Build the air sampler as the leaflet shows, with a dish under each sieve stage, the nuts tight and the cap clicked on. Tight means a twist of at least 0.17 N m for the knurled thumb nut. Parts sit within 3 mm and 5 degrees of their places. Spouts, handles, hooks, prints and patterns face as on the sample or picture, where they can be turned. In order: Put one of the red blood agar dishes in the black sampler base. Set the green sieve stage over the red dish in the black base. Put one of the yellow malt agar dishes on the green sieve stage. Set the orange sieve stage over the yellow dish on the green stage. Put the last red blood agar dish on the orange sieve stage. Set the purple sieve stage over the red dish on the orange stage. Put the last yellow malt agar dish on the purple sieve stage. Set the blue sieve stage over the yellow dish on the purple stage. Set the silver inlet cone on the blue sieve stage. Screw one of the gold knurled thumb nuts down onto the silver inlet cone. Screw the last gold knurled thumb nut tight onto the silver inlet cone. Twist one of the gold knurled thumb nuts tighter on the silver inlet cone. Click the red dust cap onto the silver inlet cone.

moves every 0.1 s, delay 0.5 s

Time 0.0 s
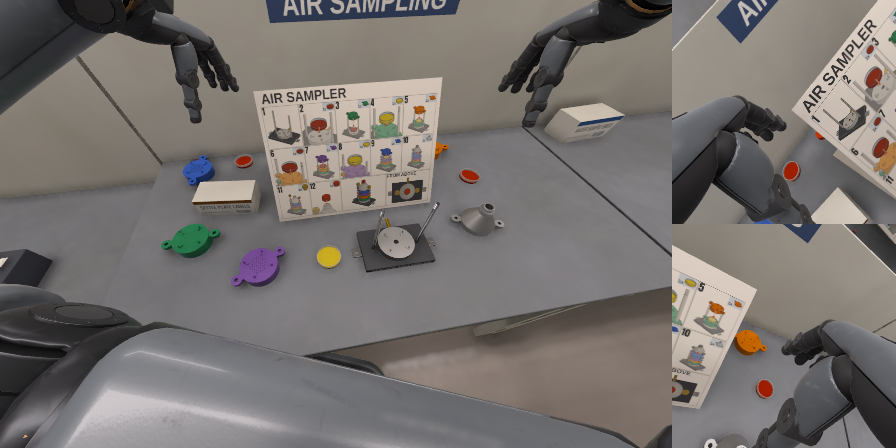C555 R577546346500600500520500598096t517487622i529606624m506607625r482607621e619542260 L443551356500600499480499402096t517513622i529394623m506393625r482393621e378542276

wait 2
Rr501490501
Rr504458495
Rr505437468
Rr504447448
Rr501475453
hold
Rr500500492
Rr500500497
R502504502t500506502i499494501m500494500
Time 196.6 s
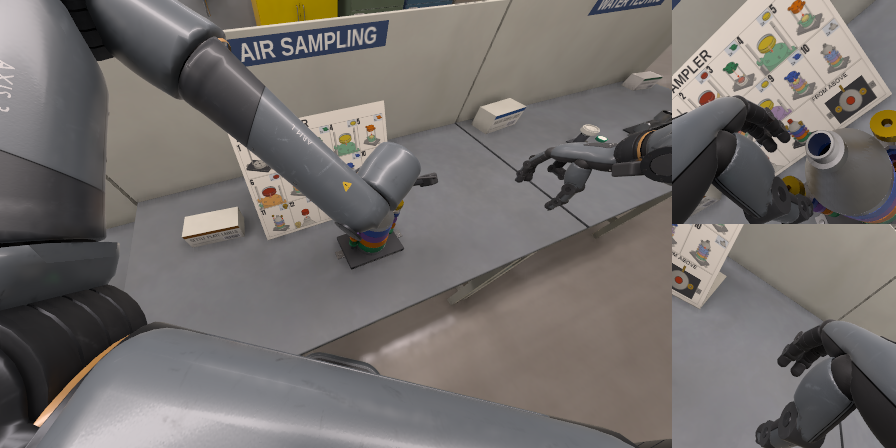C554 R607587333500600500483500599065t517506623i527588625m506588625r487541567e622525221 L511603332500600500535500406064t519493624i527412625m506412625r487460566e442506314

L491500501
L484501505e487497497
L481501515e482498496
L484500524e483501498
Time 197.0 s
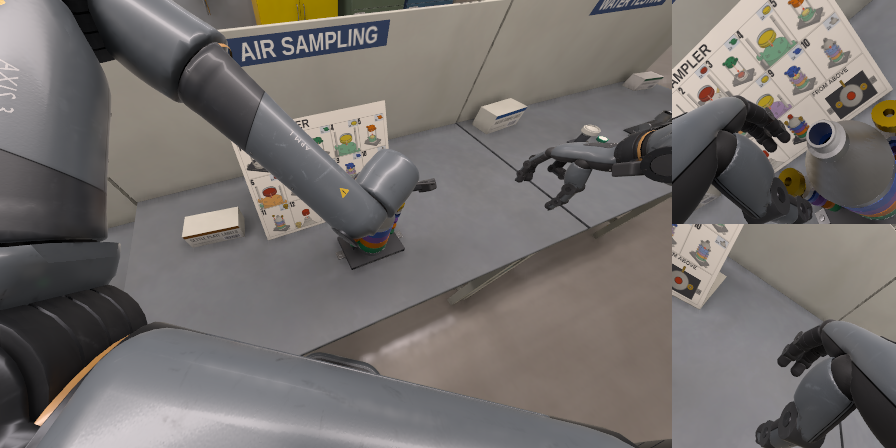C555 R607587333500600500483500599065t517506623i527588625m506588625r487541567e622525220 L510604331500600500535500407065t517494624i527412625m506412625r487460566e442506314

L500500526e498504502
L519498522t503495501e515504505
L527490507t505496501e520498502
L527484490t508500501
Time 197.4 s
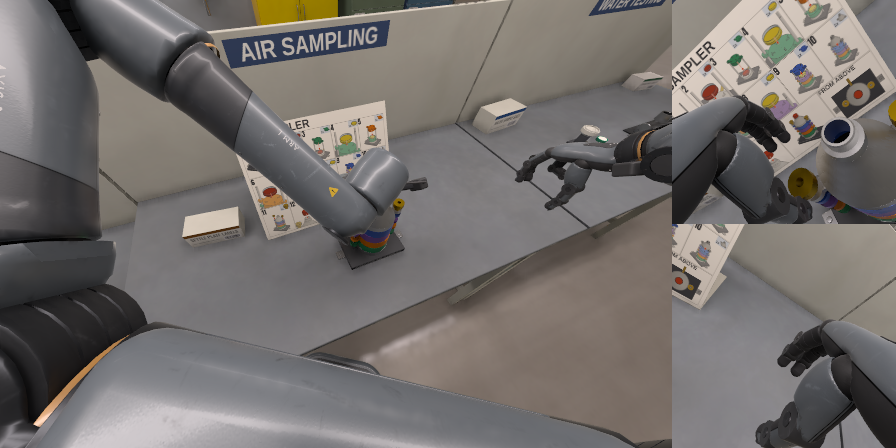C555 R607587333500600500483500599065t517506623i527588625m506588625r487541567e622525220 L506604333500600500535500406066t517495623i527412625m506412625r487460566e440506313

L518496475t504503500
L506511470t501503500
L488512480t499502500
L473506496t498501500
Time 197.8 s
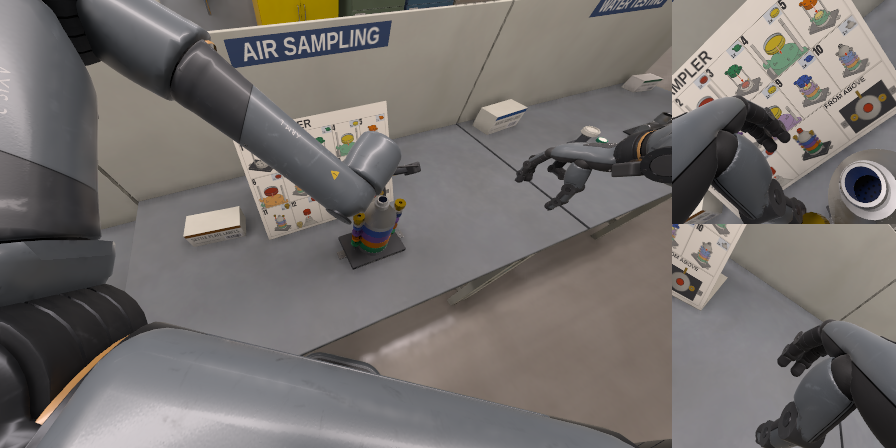C555 R607586333500600500483500599065t517506623i527588625m506588625r487541567e623525220 L508603343500600500535500406062t513491624i527412625m506412625r487460566e439507314

L472502512e474498495
L480501523e480499496
L500499526t500496500e498502501
L519497522t502495500e515503505
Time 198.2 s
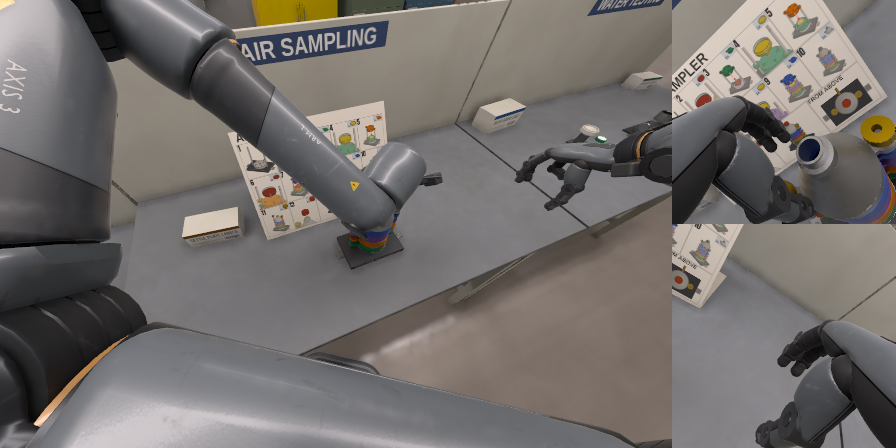C554 R607587333500600500483500599065t517506623i527588625m506588625r487541567e622525221 L513604333500600500535500406064t519493624i527412625m506412625r487460566e444506314

L527490508e520498502
L526484491t507501500
L512495473t505504500
L497510466t501504500
